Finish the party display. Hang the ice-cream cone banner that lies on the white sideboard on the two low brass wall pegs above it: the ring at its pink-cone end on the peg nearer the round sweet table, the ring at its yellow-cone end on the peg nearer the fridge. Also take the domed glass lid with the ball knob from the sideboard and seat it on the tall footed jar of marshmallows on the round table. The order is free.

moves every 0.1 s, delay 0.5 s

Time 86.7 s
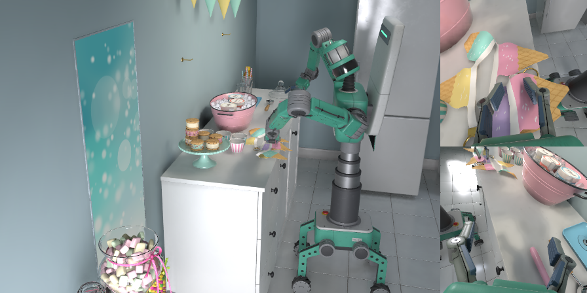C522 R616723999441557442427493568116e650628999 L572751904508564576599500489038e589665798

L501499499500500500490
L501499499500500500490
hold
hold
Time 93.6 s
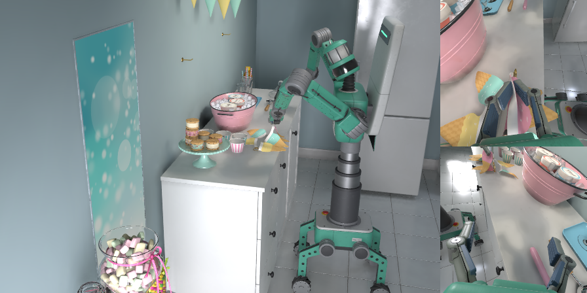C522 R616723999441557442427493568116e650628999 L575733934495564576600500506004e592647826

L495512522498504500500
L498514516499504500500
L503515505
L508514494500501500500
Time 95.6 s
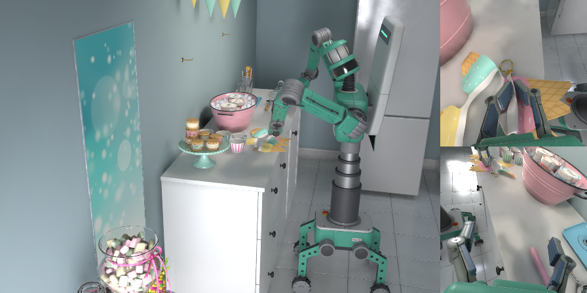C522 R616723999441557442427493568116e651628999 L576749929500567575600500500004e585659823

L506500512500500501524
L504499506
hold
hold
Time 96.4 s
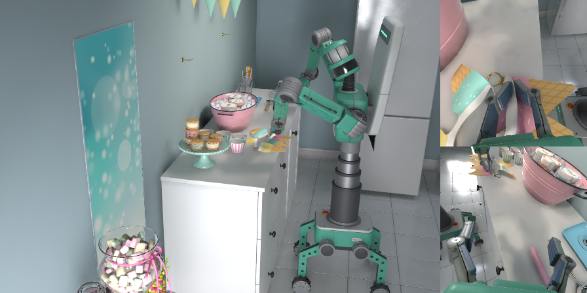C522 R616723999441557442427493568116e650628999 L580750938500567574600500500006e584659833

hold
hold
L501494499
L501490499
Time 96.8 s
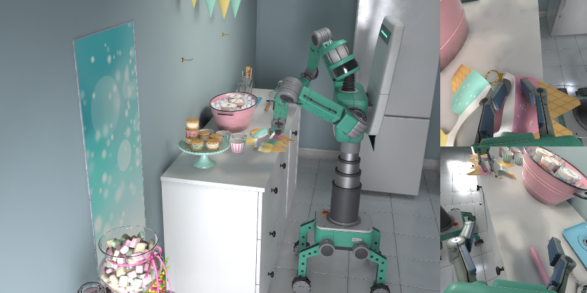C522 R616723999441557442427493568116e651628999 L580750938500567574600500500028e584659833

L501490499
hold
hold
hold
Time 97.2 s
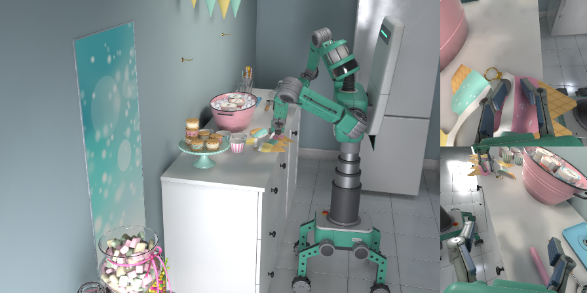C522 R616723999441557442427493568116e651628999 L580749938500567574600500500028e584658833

hold
Le498504499
hold
Le497505498
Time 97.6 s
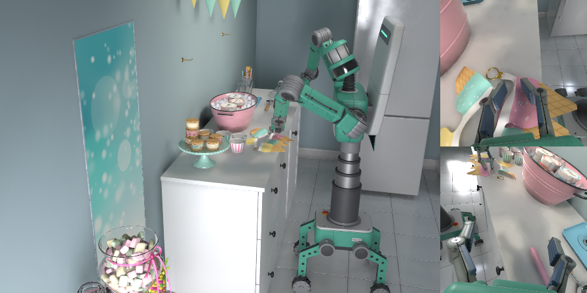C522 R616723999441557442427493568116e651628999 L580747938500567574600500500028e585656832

Le497504498
Le497505498
L500499499500500500500e497506497
Le495509495
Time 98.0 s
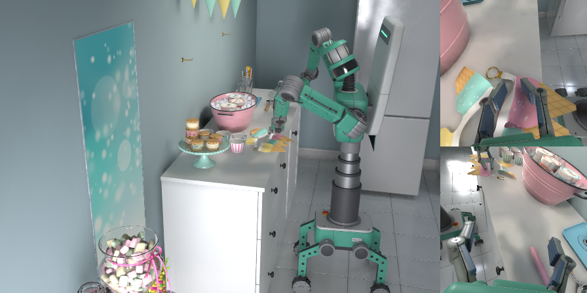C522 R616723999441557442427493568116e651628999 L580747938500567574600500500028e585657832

L501498499500500500503e493514491
L501492500498499500503e504492506
L500485503496498500503e513475516
L500481511490495500500e513476523
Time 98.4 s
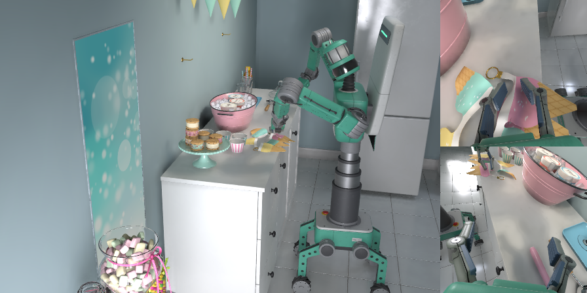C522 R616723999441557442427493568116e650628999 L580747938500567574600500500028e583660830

L501486517484493499500e507489528
L501490520480491498500e505495535
L499492520480490497500e506496541
L500493517483491498500
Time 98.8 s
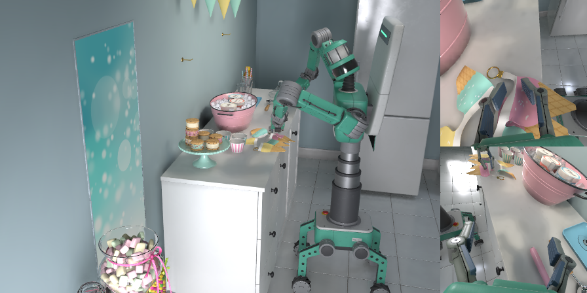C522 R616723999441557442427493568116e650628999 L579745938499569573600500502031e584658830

L501495512488494499500
L501497506493497500500
L500498501
hold
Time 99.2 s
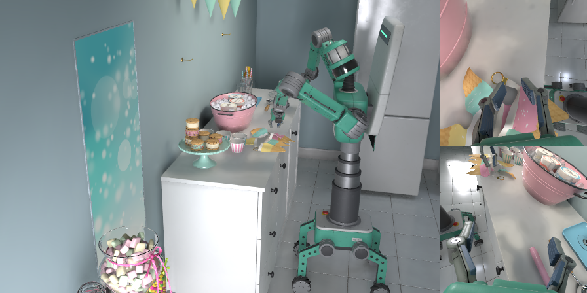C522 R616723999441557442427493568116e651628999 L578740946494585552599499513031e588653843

hold
hold
hold
hold
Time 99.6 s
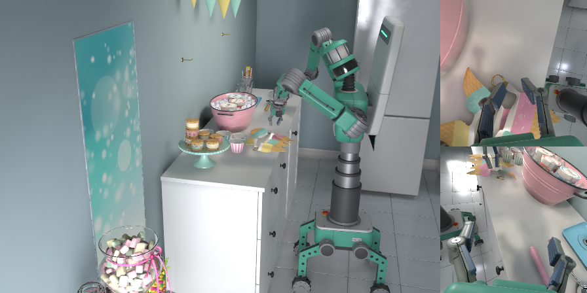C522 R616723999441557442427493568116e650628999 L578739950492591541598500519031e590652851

Le491513497
Le484522493
Le482527491
L501499499500499500497e484526493
L500500499500494500500e492515499
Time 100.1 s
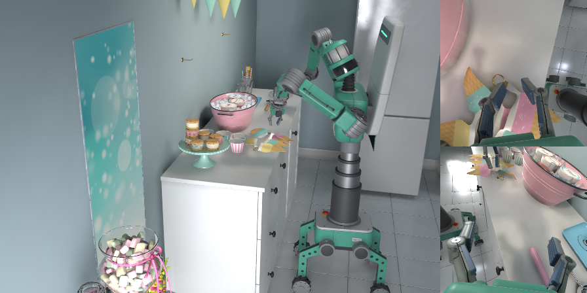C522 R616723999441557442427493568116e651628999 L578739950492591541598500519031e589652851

L498500499500488500497
L497501499500480500500
L496502499500472500500
L494504498500468500500
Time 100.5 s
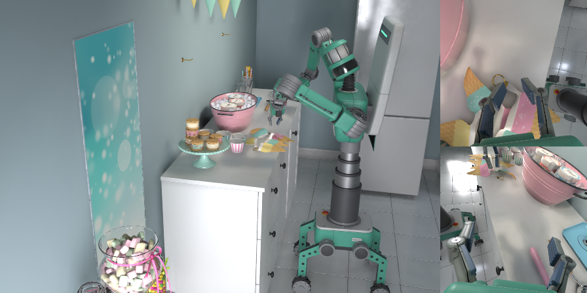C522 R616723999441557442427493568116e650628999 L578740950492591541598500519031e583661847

L493504498500467501500
L493504497500466501500e516490527
L494503498500467500500e512496526
L496503498500473500500e509499521
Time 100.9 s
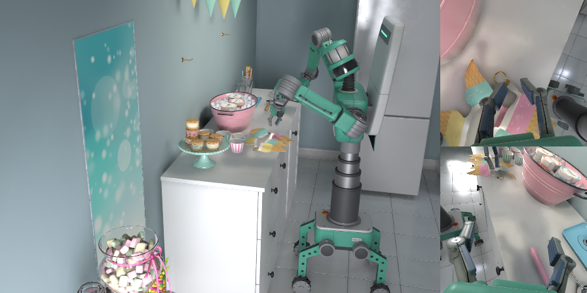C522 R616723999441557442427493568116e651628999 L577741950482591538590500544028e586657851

L497501498500480500500
L499500498500489500500
L500499498
hold
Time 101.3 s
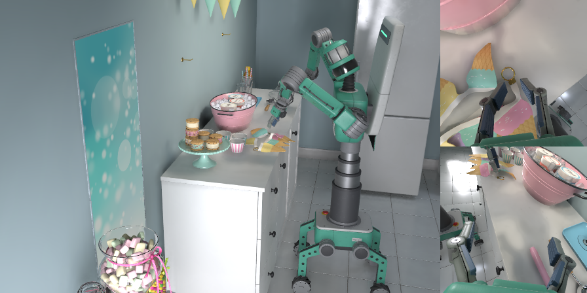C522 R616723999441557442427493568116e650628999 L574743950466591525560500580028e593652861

hold
L499505500
L497512501
L496518501
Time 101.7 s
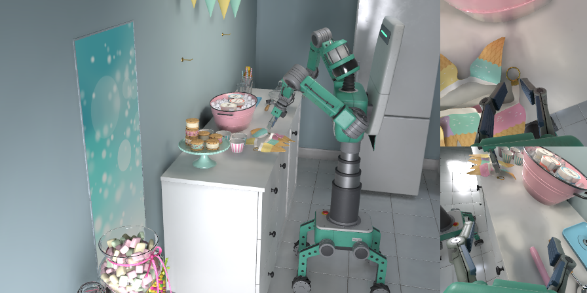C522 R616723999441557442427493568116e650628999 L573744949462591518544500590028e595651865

L496519502501501501500
L497516501
L499510500
hold
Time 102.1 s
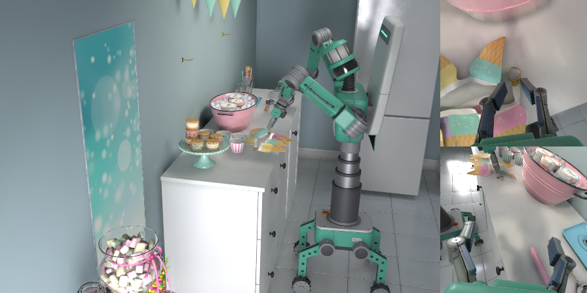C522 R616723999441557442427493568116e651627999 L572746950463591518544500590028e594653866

L501504498
L501504498500500500490
L501504498500500499490
L501504498499500499490
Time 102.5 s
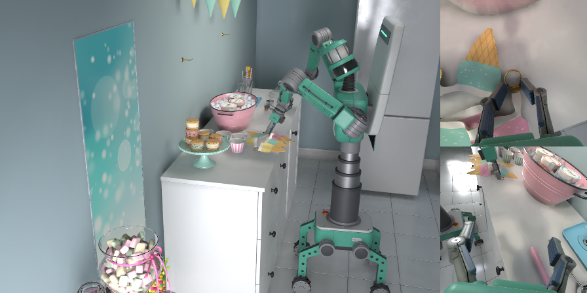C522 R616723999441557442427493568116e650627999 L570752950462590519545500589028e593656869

hold
L501504499500500500500
L501504499500500500495
L501503499500500500495
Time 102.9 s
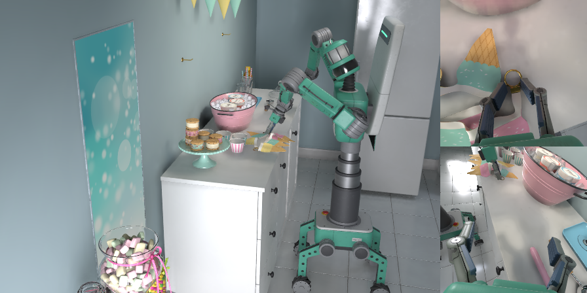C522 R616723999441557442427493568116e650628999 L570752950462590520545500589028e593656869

hold
hold
hold
hold
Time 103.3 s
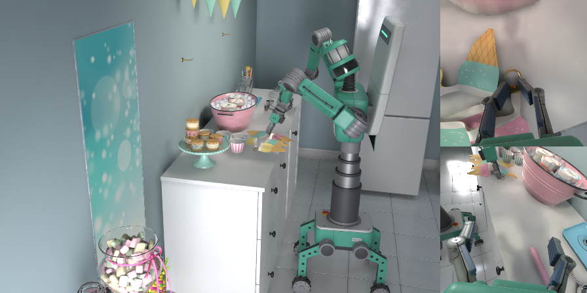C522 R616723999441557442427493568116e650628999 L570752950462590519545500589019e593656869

hold
L501501499
L501498499
L501491499
L501482498
L501470496
L500462492501499501500
L498454485503497502500
L497449478504496504500
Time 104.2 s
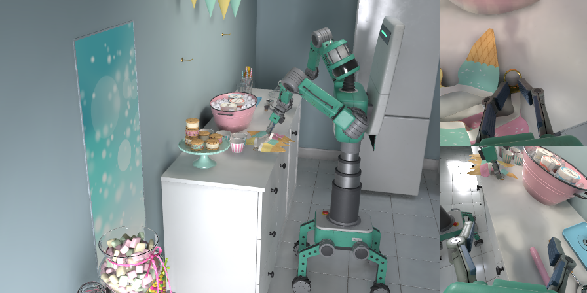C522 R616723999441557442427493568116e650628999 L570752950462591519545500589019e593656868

L495445470506494505500
L495445465506493505500
L493444462507493506500
L493446460507493506500
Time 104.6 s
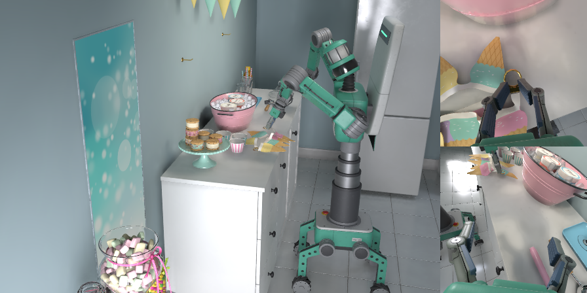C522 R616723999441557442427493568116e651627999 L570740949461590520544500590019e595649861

L491450456507493506500
L489455452506493505500
L486462446506493505500
L484468442506493505500
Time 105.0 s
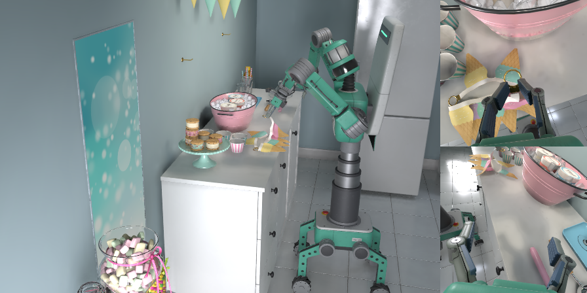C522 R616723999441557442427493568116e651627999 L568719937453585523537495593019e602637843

L483473438506493506500
L483474437505493506500
L483478436505493505500
L483482437505494505500
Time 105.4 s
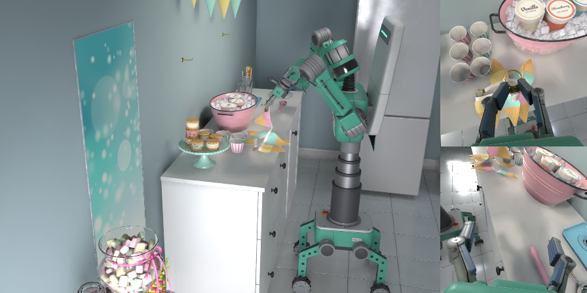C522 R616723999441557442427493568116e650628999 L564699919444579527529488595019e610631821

L482489437505495505500e510532444
L483497438505495504500e507540446
L482506438504495503500e509543450
L483511439504495504500e513544455
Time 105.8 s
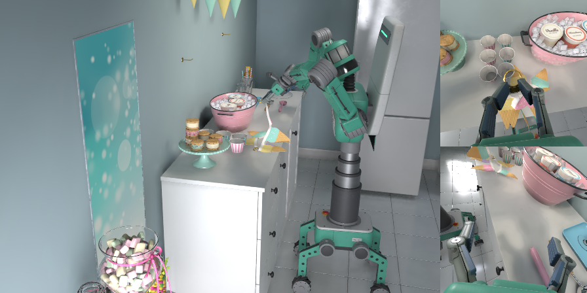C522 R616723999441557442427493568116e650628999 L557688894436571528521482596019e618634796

L484513439504495504500e512553456
L484514440504495504500e512557460
L485514445503496503500e514551468
L488511454502496503500
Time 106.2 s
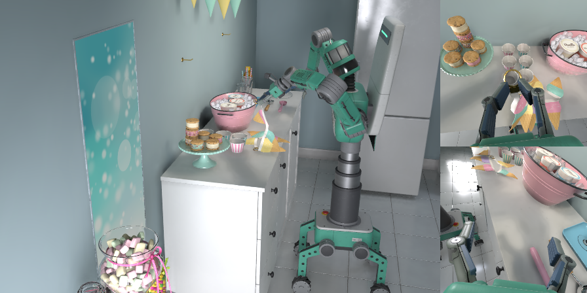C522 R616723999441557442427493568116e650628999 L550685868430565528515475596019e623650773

L492507468502497502500
L495504479
L498501490
hold
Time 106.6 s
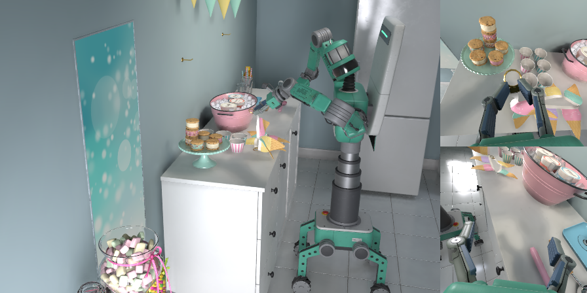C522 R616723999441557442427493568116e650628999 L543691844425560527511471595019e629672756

hold
hold
L501498501
L501498501
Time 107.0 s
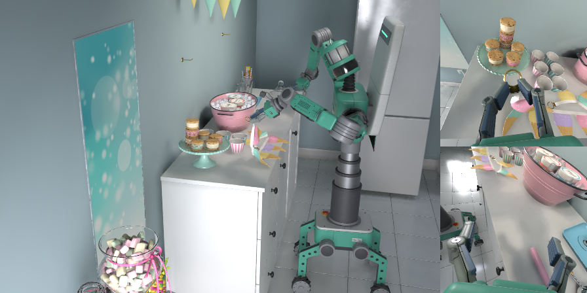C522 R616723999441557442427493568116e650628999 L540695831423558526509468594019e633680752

R501499500 L501498502
hold
hold
hold
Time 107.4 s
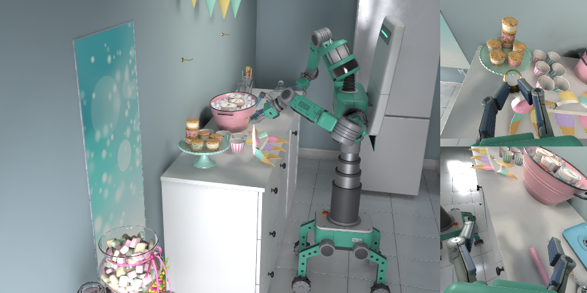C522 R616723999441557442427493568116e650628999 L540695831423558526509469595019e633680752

hold
hold
hold
hold
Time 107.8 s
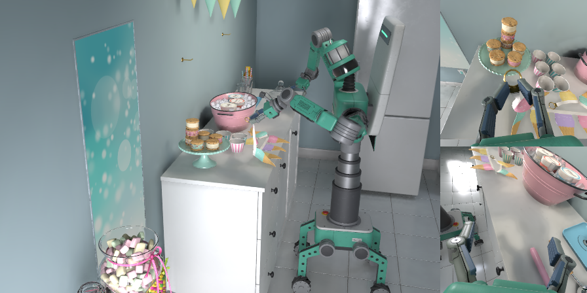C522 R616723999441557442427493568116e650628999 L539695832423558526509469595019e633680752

hold
hold
hold
hold
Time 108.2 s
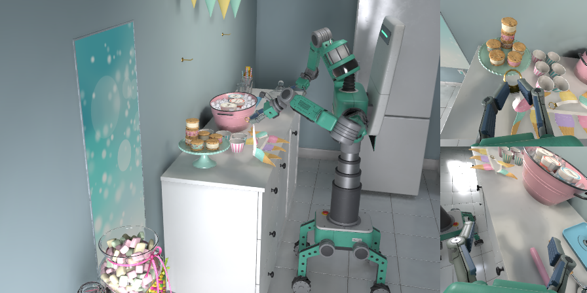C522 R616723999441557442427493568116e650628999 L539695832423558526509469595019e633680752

hold
hold
hold
hold
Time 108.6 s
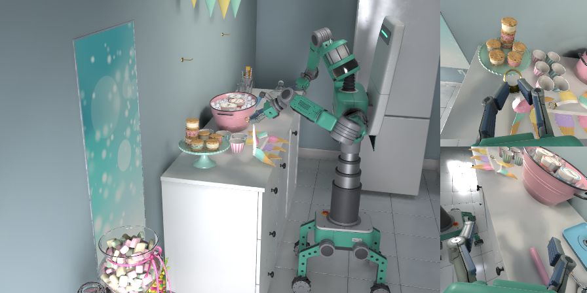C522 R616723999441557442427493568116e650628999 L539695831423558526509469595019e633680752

hold
R496497496500500500460
R491494491500499500460
R482490482500498499460
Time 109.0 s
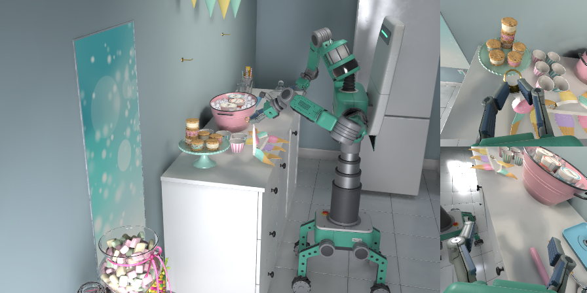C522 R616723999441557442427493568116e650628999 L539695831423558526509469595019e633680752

R475487476499497498460
R466482468499496497460e484495464
R460480463499496497460e483495459
R456478459499496498460e485496457
R456478457499496498460e487498459
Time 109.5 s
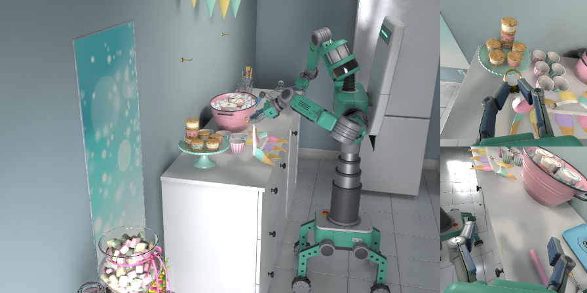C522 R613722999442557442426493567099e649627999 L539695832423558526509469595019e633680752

R459481456499497498476e489500459
R463484454499499497500e491500458
R468489450499501498500e495501455
R474493446499503498500e499502452
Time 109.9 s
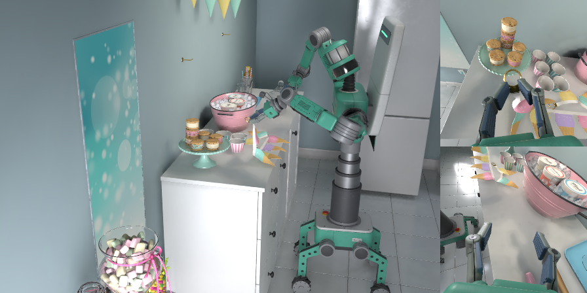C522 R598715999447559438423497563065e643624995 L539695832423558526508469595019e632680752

R480498442500506498500e506501452
R483501440500507498500e520493465
R485503439500508498500e530487483
R486503440500508498500e533486496
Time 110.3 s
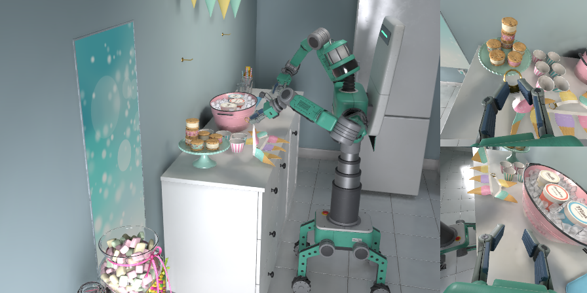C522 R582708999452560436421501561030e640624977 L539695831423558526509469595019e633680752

R486503439501508498500e529487502
R486503438501508498500e521490508
R485502438500508498500e512493512
R485502439500508498500e503497515
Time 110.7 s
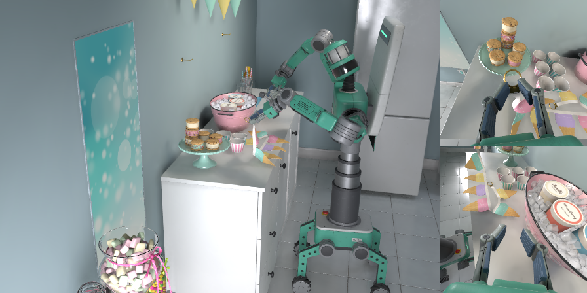C522 R573708979450562440425504567030e647622962 L539695831423558526509468595019e633680752

R486502439500508498500e494501516
R486502440501508498500e485504516
R488501448500507498500e482506507
R490500457500506499500e484507492
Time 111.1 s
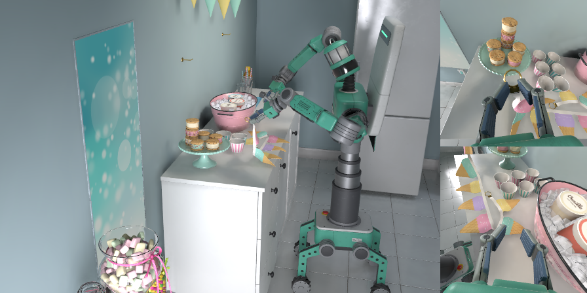C522 R567711953446565447434505575030e656618964 L539695831423558526509469595019e632679752

R493500470500504499500e489506487
R496499480500502500500e490505494
R498498492e493503502
R500498499499501500500e495502503
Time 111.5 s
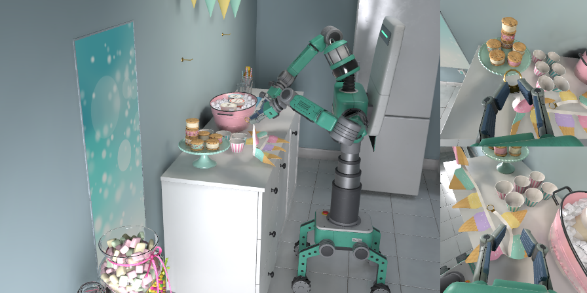C522 R561713928443568454442507581030e652619969 L539695831423558526509469595019e632679752

hold
hold
hold
R501500500501499501500
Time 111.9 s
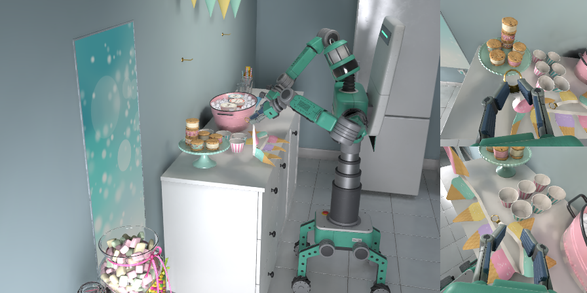C522 R558713916441569457447507584030e649620966 L539695831423558526509468595019e632679752

R500503496502498501500e491504501
R498506490504496501500e483507506
R495509485506494502500e477510509
R493512481508491503500
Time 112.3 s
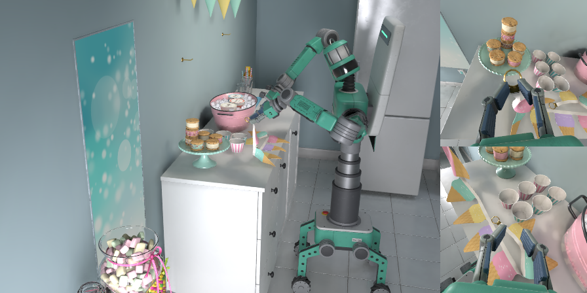C522 R558713916441568457447508585030e649620966 L539695831423558526509469595019e632679752

R493514476509489503500
R493515473509488503500e463523512
R494515472510488502500e462526510
R495515471511486501500
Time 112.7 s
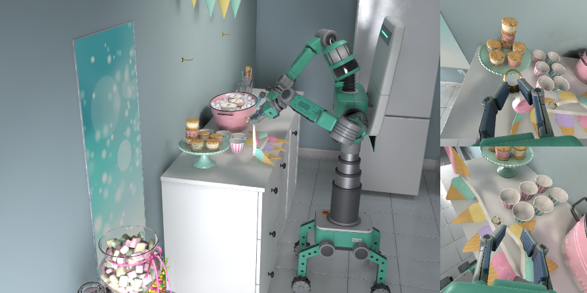C522 R557715914442570458444503583030e644622967 L539695831423558526509469595019e632679752

R495513472511485501500
R495513477510485499500e460540513
R497512480510485498500e461544513
R497511486509485496500e463548515
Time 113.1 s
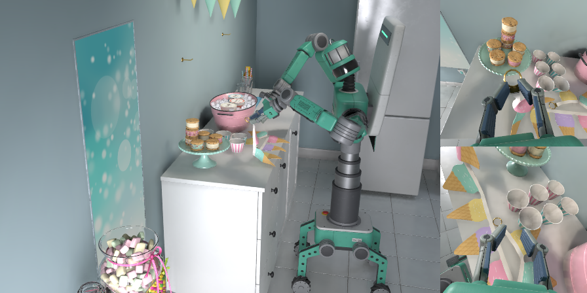C522 R553721903446573458432491573030e631631972 L539695831423558526509469595019e632679752

R497510492508484494500e467550514
R498510498506484492500e472550513
R499510503504484492500e476548512
R500511507503484492500e480546510
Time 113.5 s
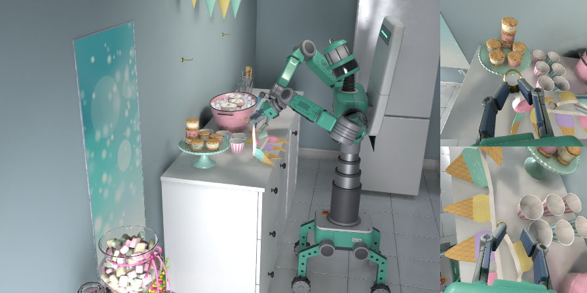C522 R551727892455580460419481555030e614646978 L539695831423558526509469595019e632679752

R500510509502486492500e484543508
R501510510501487492500e488539506
R502508510500489493500e491533505
R502507509499491494500e493526502
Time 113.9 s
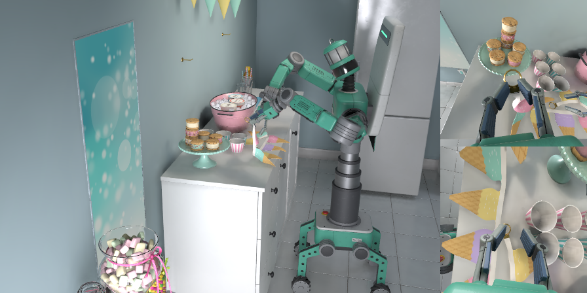C522 R549732889471587461407484534030e603665984 L539695831423558526509469595019e632679752

R502504506499494496500e496517500
R502502504e497510498
hold
R501498501500500500500
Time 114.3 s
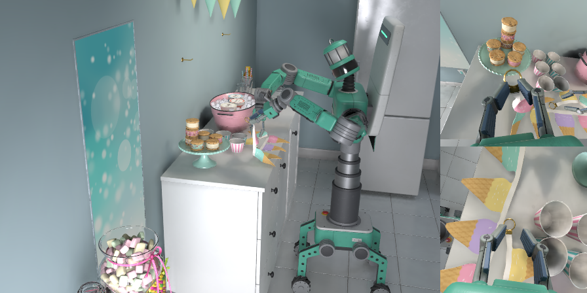C522 R549737892489591459401495514030e598680988 L539695831423558526509469595019e632680752

hold
hold
hold
hold
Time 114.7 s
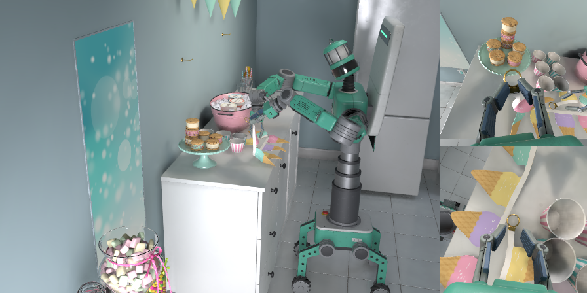C522 R549739895497591458400500507030e597685989 L539695831423558526509469595019e632679752

R503497501
hold
hold
hold
R501505500500500500497
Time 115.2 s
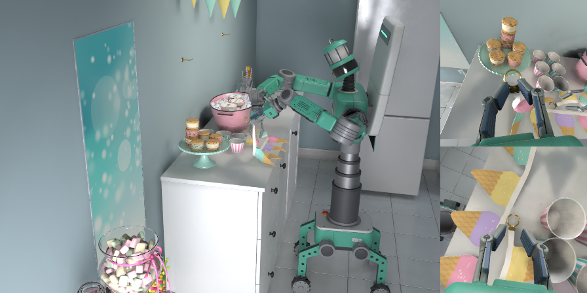C522 R549739895497591458400500507030e597685989 L539695831423558526509469595019e632680752

R501512498500499500500
R501520496
R500523495500498500500
R500523497
R500519499
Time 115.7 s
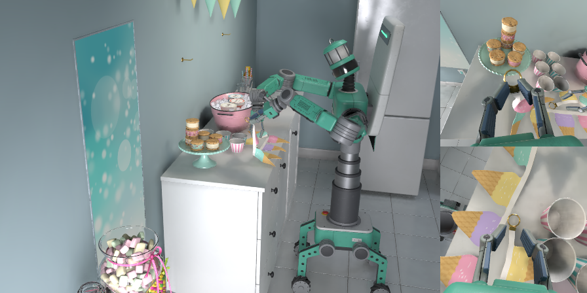C522 R549739895497591458400500507030e597685989 L539695831423558526509469595019e632679752

R501513500
R502507500
R502502500
hold
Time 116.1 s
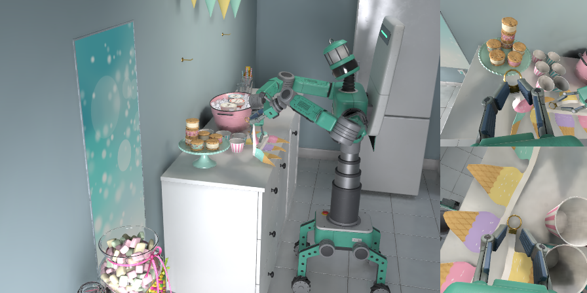C522 R549747893498591458400501505027e596690987 L539695831423558526509469595019e632679752

R501502501500500500489
hold
hold
hold
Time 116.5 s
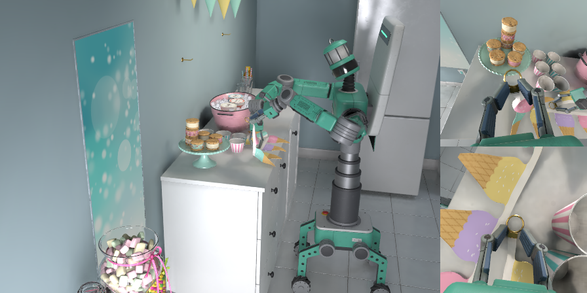C522 R549752892498591458400500505027e595692987 L539695831423558526509469595019e632679752

hold
hold
R502501500500500500496
hold
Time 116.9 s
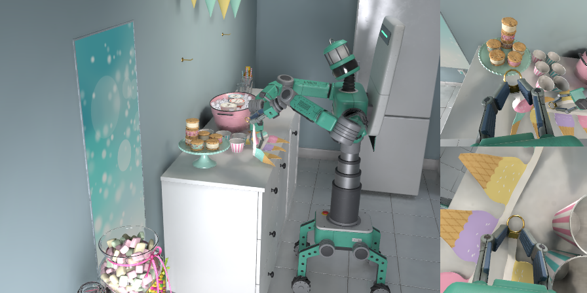C522 R549752892498591458400500505020e595692987 L539695831423558526509469595019e632679752

hold
hold
hold
hold
